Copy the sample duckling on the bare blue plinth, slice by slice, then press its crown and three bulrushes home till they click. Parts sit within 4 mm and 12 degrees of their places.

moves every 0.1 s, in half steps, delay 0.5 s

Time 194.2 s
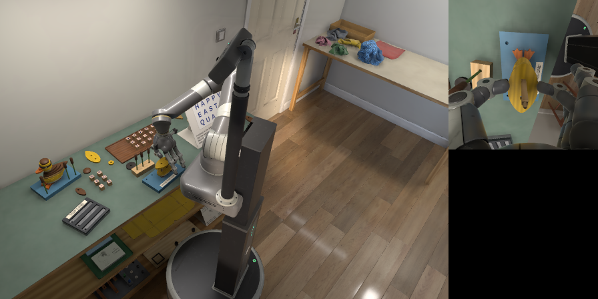C542 R453815574504600502582498443046t500464659i530595676m500534661r470594677e532706613

hold
R500514500
R500526500
R499532501
R500530500e493522507
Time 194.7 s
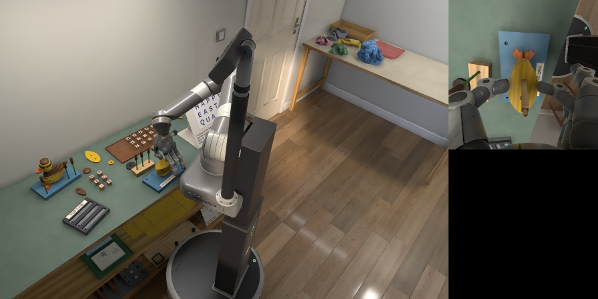C542 R453817574504600502582498443046t500464659i530595676m500534661r470594677e532708614

R500520500e497520506
R500512500
hold
hold
hold
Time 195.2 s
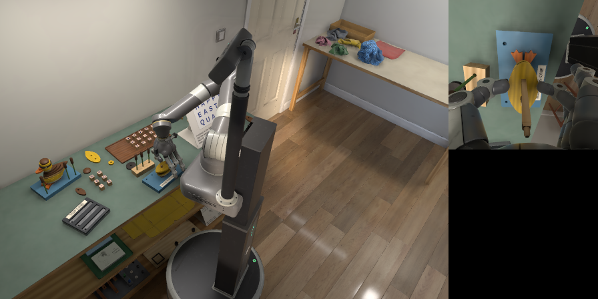C542 R453823574504600501582498443046t500464659i530595676m500534661r470594677e530711615

Rt500507497m500488496
Rt500501500m500499500
Rt500499502m500501500
Rt500497505m500503502
Rt500496506m500505504
Rt500498504i500512494m500506507r500513493
Rt500498502i500520489m500504505r500517491
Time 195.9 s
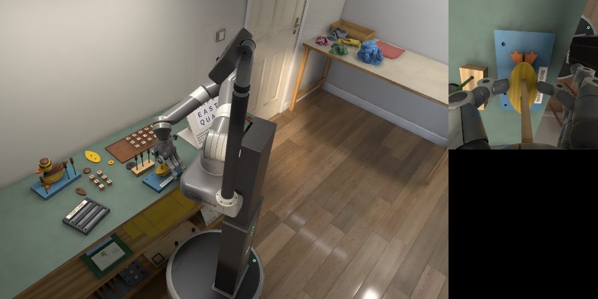C542 R453825574504600502582498443046t500464659i530595676m500534661r470594677e529714616

Ri500520488r500517490
Ri500517488r500516489
Ri500512491m500499500r500514489
Rt500499500i500508493
Rt500499500i500504496r500506495
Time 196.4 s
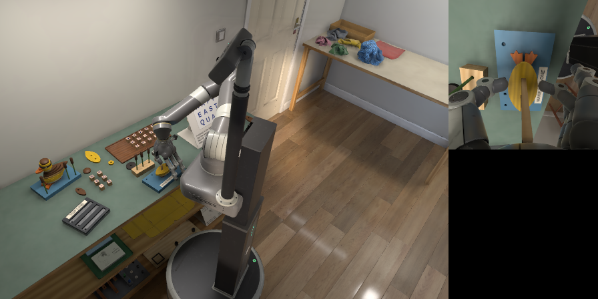C542 R453825574504600502582498443055t500460664i530597675m500539665r470597676e529714616

hold
hold
hold
Ri500501500e501502499
R500498500e506504497
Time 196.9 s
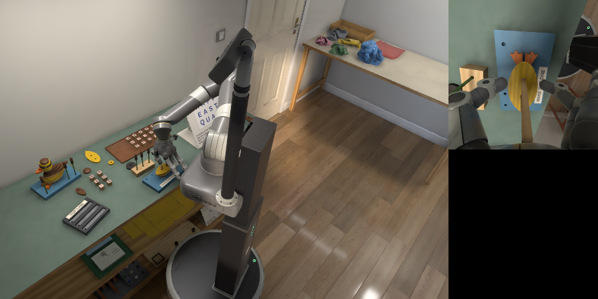C542 R453825574504600502582498443058t500459665i530623659m500540668r470622659e529714616

Re508508494
Re510510493
Re510512493
Re511514491
Re511516491
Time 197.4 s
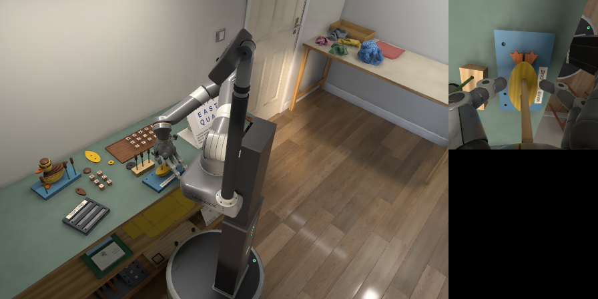C542 R453825574504600502582498443058t500458666i530625656m500540668r470624657e529714615

Re511518491
Re511518491
Re511516491
R500502500e508514491
Re506512494
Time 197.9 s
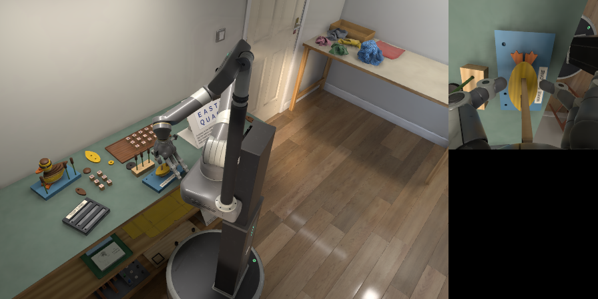C542 R454825574504600502582498443058t500458666i530625657m500540668r470624657e532717614

hold
Re501504499
hold
hold
hold
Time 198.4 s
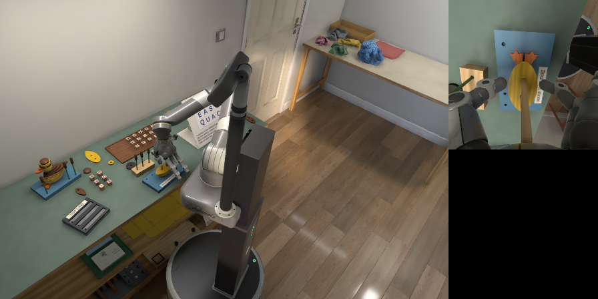C542 R453825574504600502582498443058t500458666i530625657m500540668r470624657e535721611

R500498500
R499478499
R499456499
R499436501e519472483
R496420504500502500500e522470480
R492408506499506501500e519466477
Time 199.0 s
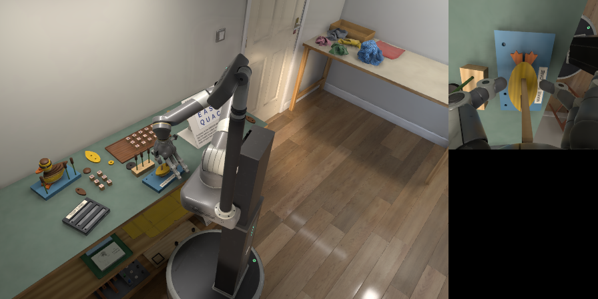C542 R453825574504600502582498443058t500458666i530625657m500540668r470624657e536722611

R485404507499510501500e514464477
R465414516496520502500e495474487
R443430528493532504500
R423462537493542507500
R412492540493548510500e451518522
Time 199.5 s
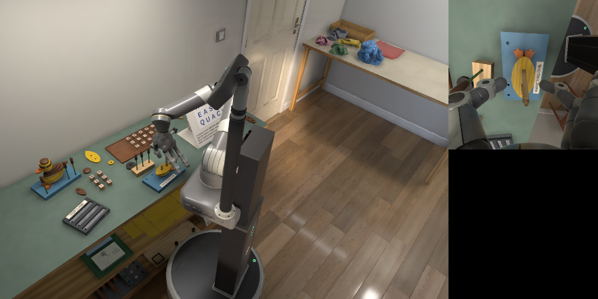C542 R453811574503600502582498442058t500458666i530625657m500540668r470624657e540716607

R409512543495550511500e448532528
R409520543495552511500e451534525
R411522542496552513500e450534521
R409524543499552516500e451536520
R409526543500552514500e451534517
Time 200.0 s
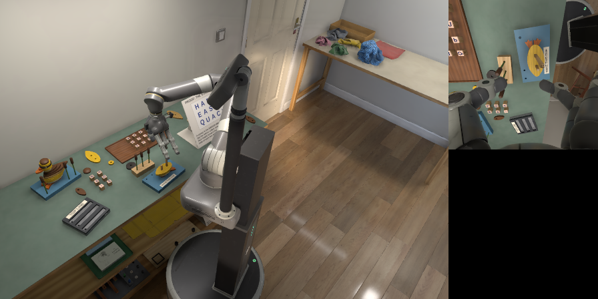C542 R441791580499600497566498424058t500458666i530625657m500540668r470624657e537710604

R411530542500552514500e444532513
R410536539502550513500e439530509
R413542539503548508500e431530506
R416548536503546506500e424532502
R419554536503546503500e419534498
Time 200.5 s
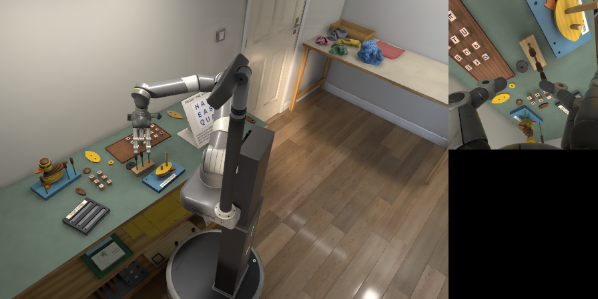C542 R416795592487599496522499403058t500458666i530625657m500540668r470624657e522718611

R419558536503546503500e416536492
R420558535503544503500e418540488
R427554533501540501500e420542485
R436548530501536501500e429536482
R447540524503530503500e440528482
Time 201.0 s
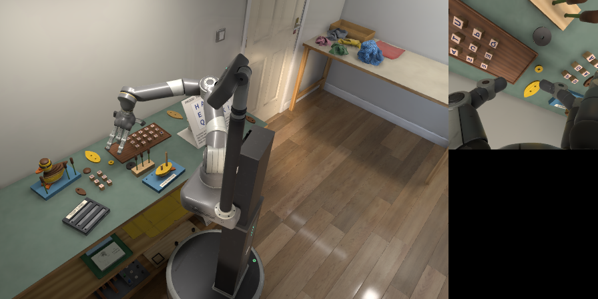C542 R392805603480598504476499403058t500458666i530625657m500540668r470624657e503727613

R457532519503524503500e452528484
R471524513501516501500
R480516509501510501500
R490508504
hold
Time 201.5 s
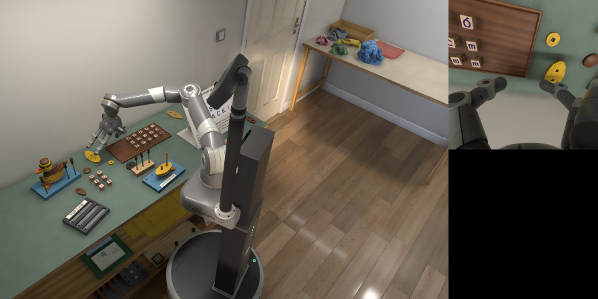C542 R372819612483598512440500420058t500458666i530625657m500540668r470624657e481737609

hold
hold
Ri500494505
Ri500487510
Ri500487510
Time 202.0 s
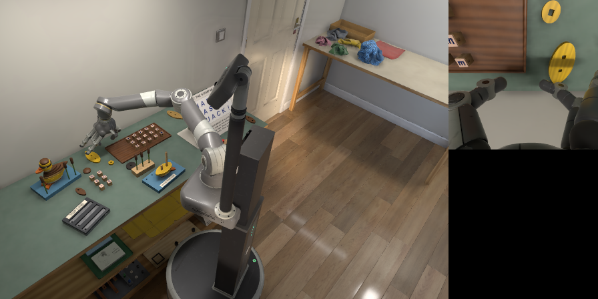C542 R364825615485598515429500430058t500458666i530625657m500540668r470624657e472741606

Ri500487509
Ri500486509
Ri500486508
Ri500487507
Ri500491504
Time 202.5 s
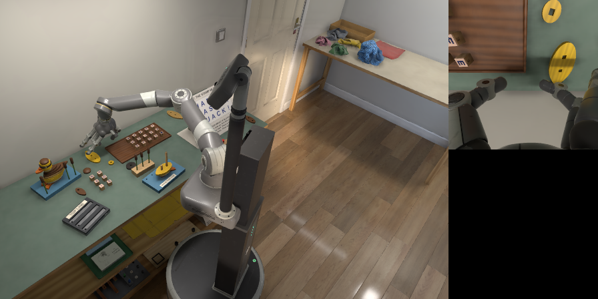C542 R364825615484598515429500429058t500458666i530619662m500540668r470624657e472741606

Ri500493503
Ri500495502
hold
hold
R496502502500496500500
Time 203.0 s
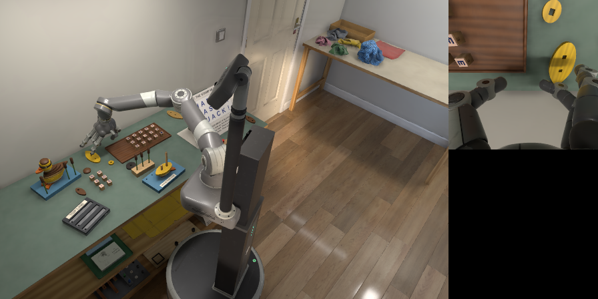C542 R364825616484598515429500429058t500458666i530599675m500540668r470624657e472741606

R490506504500488500500
R485510507500482500500
R482512508500478500500
R482518508501478499500
R485522507500482500500
